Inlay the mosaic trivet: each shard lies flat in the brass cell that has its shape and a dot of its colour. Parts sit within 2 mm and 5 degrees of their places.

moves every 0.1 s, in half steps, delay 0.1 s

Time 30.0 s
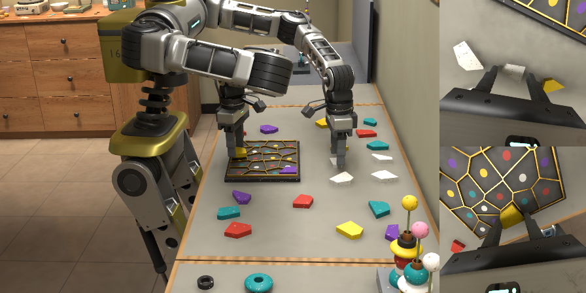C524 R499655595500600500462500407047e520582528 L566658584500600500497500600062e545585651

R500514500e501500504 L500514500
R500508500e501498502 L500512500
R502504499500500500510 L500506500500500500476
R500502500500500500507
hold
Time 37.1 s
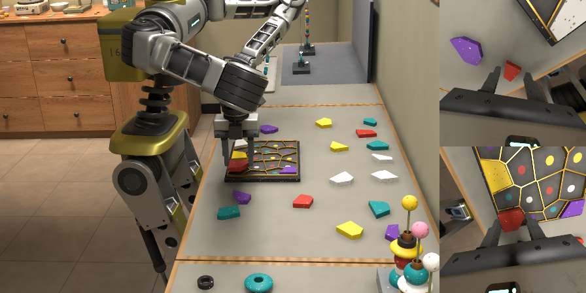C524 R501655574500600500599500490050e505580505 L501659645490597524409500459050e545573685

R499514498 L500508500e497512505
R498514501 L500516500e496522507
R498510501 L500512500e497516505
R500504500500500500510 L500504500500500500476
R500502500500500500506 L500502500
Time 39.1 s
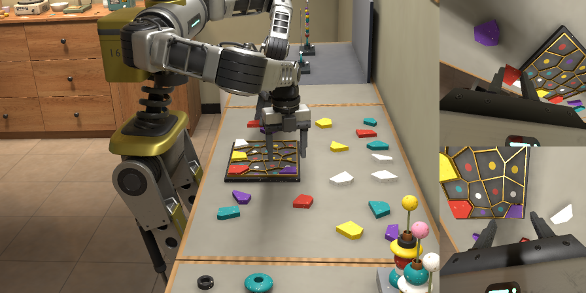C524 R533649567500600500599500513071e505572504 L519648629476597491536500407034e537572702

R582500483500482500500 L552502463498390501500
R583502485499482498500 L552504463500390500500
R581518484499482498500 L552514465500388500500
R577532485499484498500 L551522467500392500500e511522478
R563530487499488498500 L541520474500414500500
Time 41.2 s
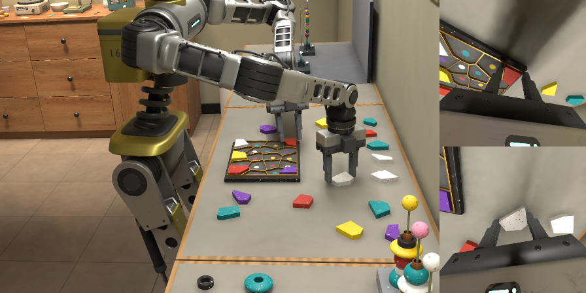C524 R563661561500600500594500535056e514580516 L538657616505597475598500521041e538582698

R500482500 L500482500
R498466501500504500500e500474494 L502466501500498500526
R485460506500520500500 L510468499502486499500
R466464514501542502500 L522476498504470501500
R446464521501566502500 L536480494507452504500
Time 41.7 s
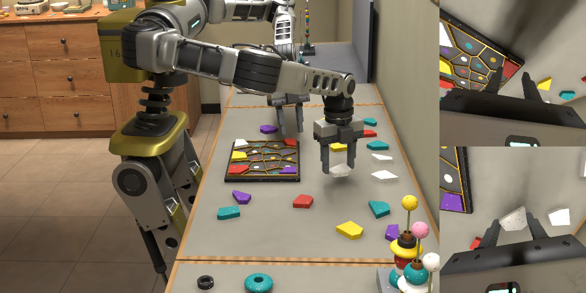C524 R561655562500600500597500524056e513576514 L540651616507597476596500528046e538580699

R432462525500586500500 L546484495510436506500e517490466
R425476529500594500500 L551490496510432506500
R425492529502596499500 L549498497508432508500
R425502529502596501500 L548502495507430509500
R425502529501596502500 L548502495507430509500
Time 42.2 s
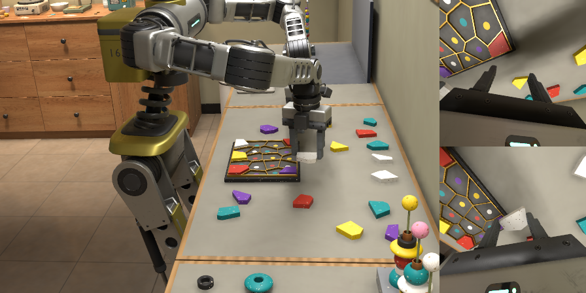C524 R542648569501600500584499445056e510572509 L552648615511599490562501578067e542579691

R425500529501596502500 L546510495505432511500
R425502529500596500500 L546520493503432512500
R425512529500596500500e502522508 L545524491503432510500e509512464
R429522528500594500500e505530511 L544524494503436510500
R444522522501574502500e503532512 L536518494500448508500
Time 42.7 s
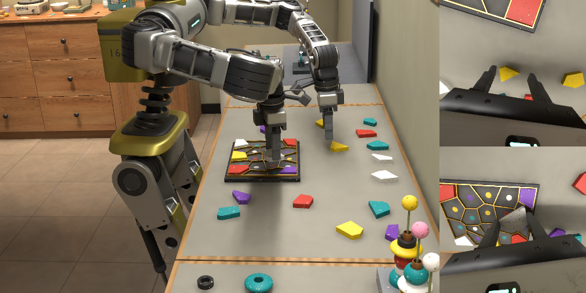C524 R521650578501600500509500400056e509577508 L565653612504600500501500600067e545582682

R461518515501550502500 L524512495499464504500
R479510508500528500500 L512506497499482502500
hold
hold
hold
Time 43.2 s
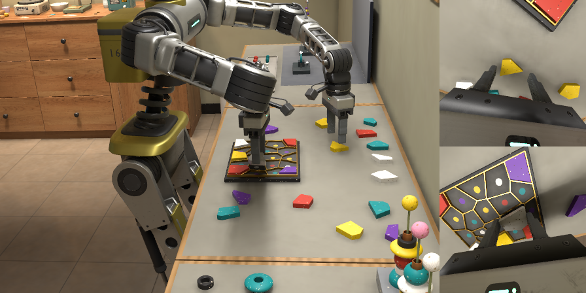C524 R514653581500600500476500403056e509583510 L570655612500600500478500598067e545584678

R500504500 L500514500
R499508498 L500524500
R499512498 L500518500
R500512500 L500508500
R500514500 L500510500
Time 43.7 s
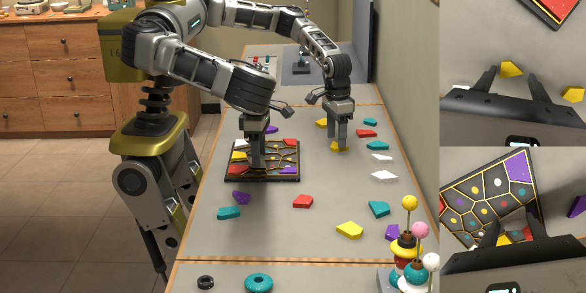C524 R514655580500600500476500403056e509584510 L570659612500600500479500598067e545586677

R500514500 L500514500
R500508500 L499512498
R501504502500500500510 L499506498500500500476
R501502502500500500506 L500502500
hold
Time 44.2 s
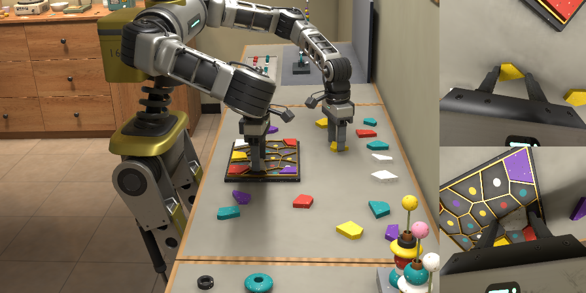C524 R514658581500600500476500403066e509585511 L570661611500600500479500598052e545587676

hold
R500496500 L501498502
R499482498 L501482502
R504466499500500500496 L500466500
R524458495500506500500 L499474498
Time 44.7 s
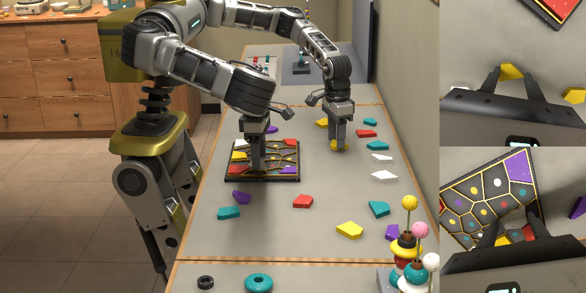C524 R514655580500600500476500403058e509584511 L570659612500600500479500598052e545587677

R551460488500514500500
R582476481500524500500 L500500500
R604492477500530500500e505484503
R612500477500532500500
R614500476500532500500
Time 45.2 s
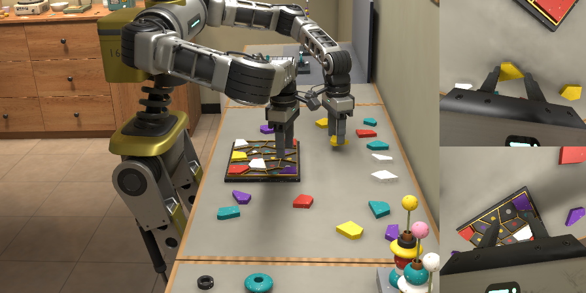C524 R534648576500600500457500410058e509579509 L569656611500600500479500598052e545585677

R614500476500532500500
R614500476499532498500 L498496499500502500500
R612500477499532498500 L480480487500514500500
R611502475499532498500 L457464473500528500500
R604512477499530498500 L437464462500542500500
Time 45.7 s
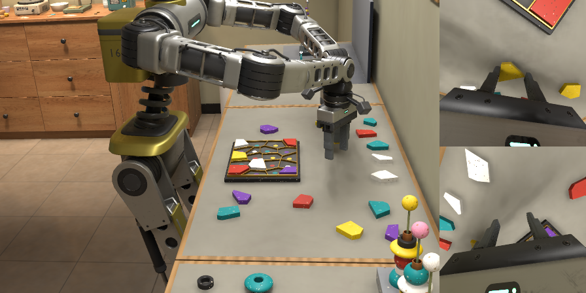C524 R565648569499600500432499427058e515579517 L566653610500600500486500599052e545584677

R596522479499528498500 L423476455500552500500
R581528484499524498500 L415490449500558500500
R565528488499518498500 L405506444500562500500
R543522492499512498500 L413516448500558500500
L435524460501544502500
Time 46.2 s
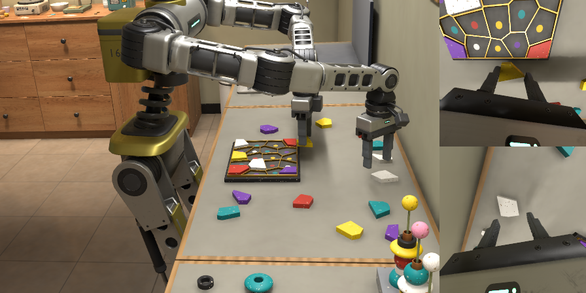C524 R587654564499600500417500444058e522583536 L543650596500600500538500593052e547583669

L462520475499526502500
L483510490
hold
hold
hold
R502516499 L502502501
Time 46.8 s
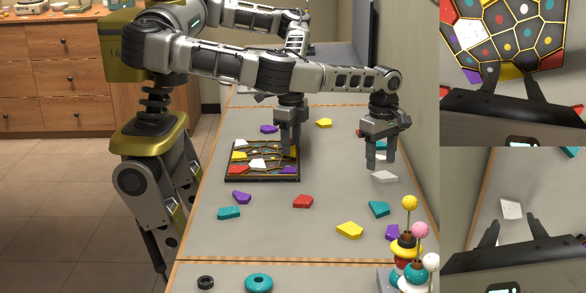C524 R588655564500600500416500445058e522584539 L536654592500600500553500585052e546585662

R502528499 L502504501
R500520500 L502510499
R500506500 L500512500
R500508500500502500500 L500514500
R500516500 L500514500
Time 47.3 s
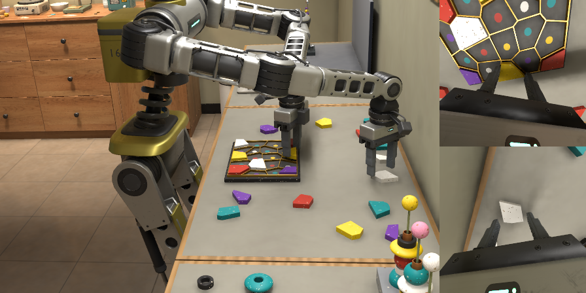C524 R589659564500600500416500445058e522586541 L536655592500600500553500585052e546586662

R500514500 L500510500
R500506500500500500476 L500504500500500500510
L500502500500500500507
hold
L500500500
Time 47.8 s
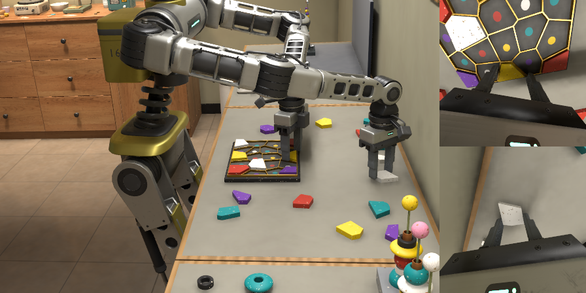C524 R589661564500600500416500446042e522587542 L537658592500600500552501585059e546588662

R500498500 L500496500
R500482500 L500480500
R500466500 L503464503500502500506
R500474500 L518460514500508500500
R496488501500496500500 L538464525500514500500
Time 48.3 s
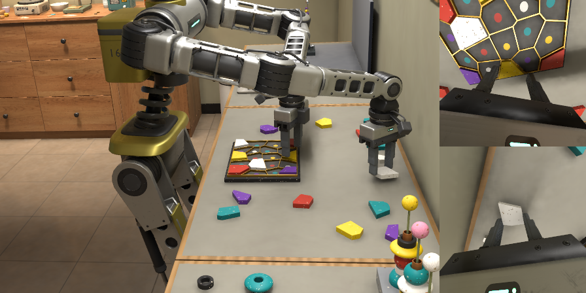C524 R589658564500600500416500446042e522585540 L537654592500600500553501585065e546585663

R483486505500476500500 L561478541500522500500
R462472506500452500500 L581492552500528500500
R439464513500424500500 L587500557500530500500e497482549
R422464518501404502500 L587500559500532500500e497482540
R414478518501394502500 L587500559501532498500
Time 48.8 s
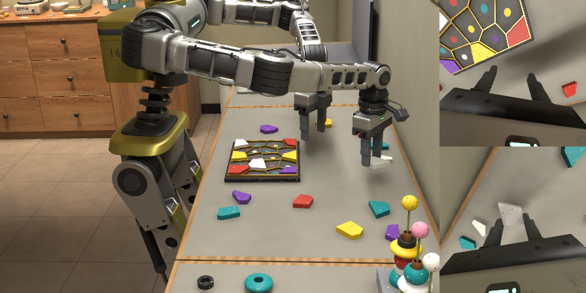C524 R581651566501600500440500420042e520581529 L554649604499600500570501572065e547580674

R414494518501392502500 L587500559499532498500
R414502518499390502500e480484460 L587500557500532500500
R414500520498390501500e482484466 L587502557500532500500
R414500520500392500500 L587516559499532498500
R414504520501392502500 L584530555501532498500
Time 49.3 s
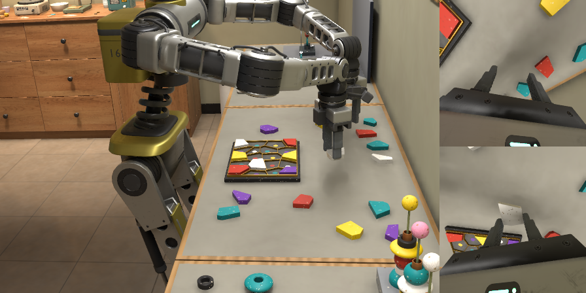C524 R557648571501600500538499407042e514577515 L579649619499600500588501548065e545578681

R414512520499392502500 L566532544502526499500
R418520517499396502500 L543524527500518500500
R435522514500418500500 L521514515
R455518511500444500500
R476512505501472502500
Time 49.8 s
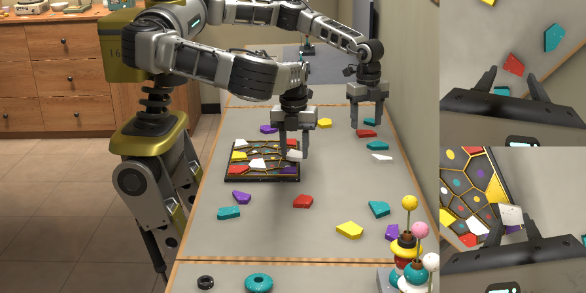C524 R535652576501600500597499477042e511578511 L594655630500600500596501529065e545581679

L499500498
R500500500
hold
L500502500
R500506500 L502512499
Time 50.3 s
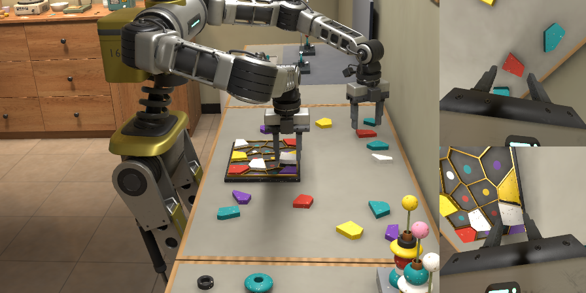C524 R532654577500600500599500490042e510578511 L594655630500600500596500529065e545581679

R500514500 L502524499
R500520500 L500526500
R500518500 L500520500
R498512501 L500512500
R500506500500500500510 L500506500500500500476
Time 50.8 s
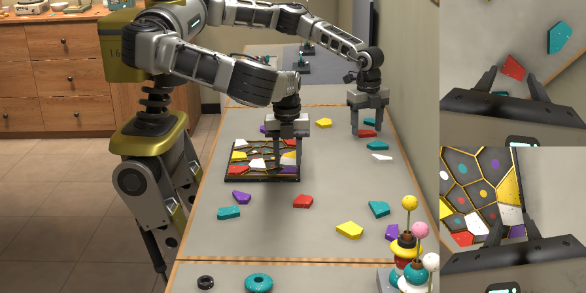C524 R532657577500600500599500489042e510580511 L594660630500600500596500529065e545584678

R500502500500500500507
hold
hold
R500496500 L500498500
R500480500 L500482500
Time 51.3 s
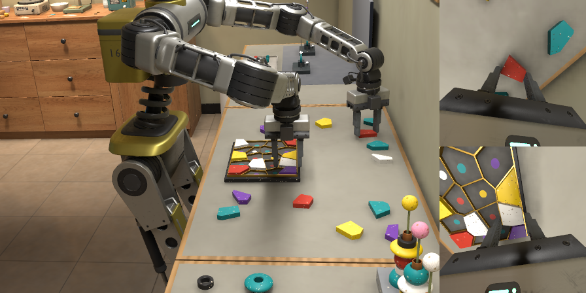C524 R532658577500600500599500489049e510581511 L595661630500600500596500529050e545584678

R503464497500500500504e500474494 L495464497500502500500
R516460483500498500500 L477454486500512500500
R532462466 L459454472500526500500
R551476444500496500500 L433464454500540500500
R563492428500494500500 L413476443500552500500
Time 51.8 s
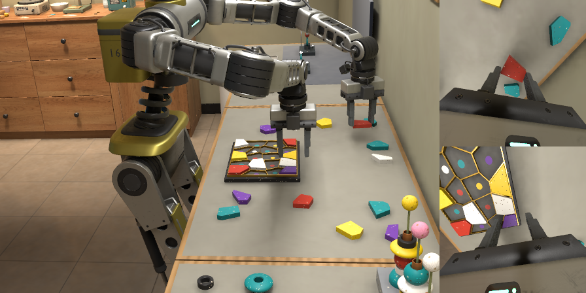C524 R537649571500600500600500491053e509575508 L588651625500600500599500516050e545579681

R570500422500492500500 L406488437500556500500
R572500424500492500500 L405496435501558502500
R572500424500494500500 L405500435501558502500
R572500422499494498500 L406500437500556500500
R572500422499492498500 L404500438500556500500
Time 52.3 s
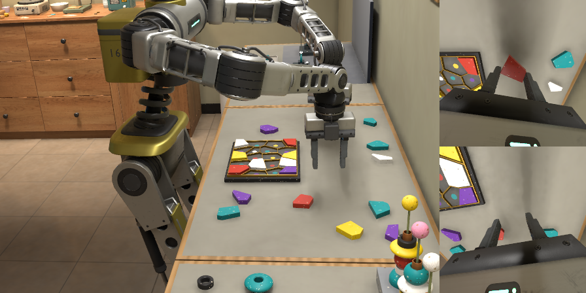C524 R556649550499600500600501497053e505574503 L562648608500600500593500462050e546578678

R572502424500492500500 L405500435501556502500
R572516424498492501500 L405502435501556502500e505498438
R569530427498494499500 L406502437500558500500
R554532441499496498500 L406506437500558500500
R537524461499496498500 L408514439501554502500
